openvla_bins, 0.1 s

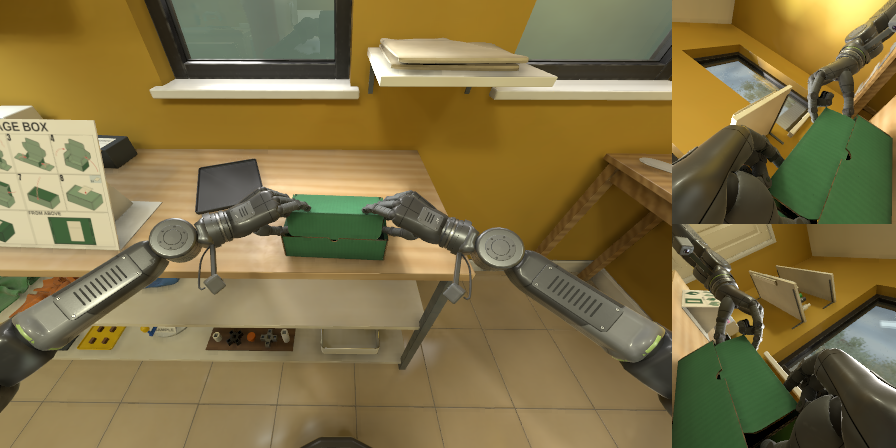R 88 -8 536, -55 -1 83, -66 -60 -45, 36, tips 14 11 124, 15 81 125, 6 43 73, -10 40 66, -21 39 60. L -87 -12 541, 57 5 82, -66 62 42, 38, tips 16 -10 124, 14 -82 125, 6 -44 73, -10 -41 66, -21 -39 59. Base. Head 0 35. Camera 1277, 0 -72 -69

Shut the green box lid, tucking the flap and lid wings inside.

128 129 129 126 136 122 46 128 129 128 128 128 128 128 127 127 128 128 128 128 128 127 129 129 129 125 120 135 54 128 126 128 128 129 128 128 128 128 128 128 128 128 128 128 128 128 128 128 128
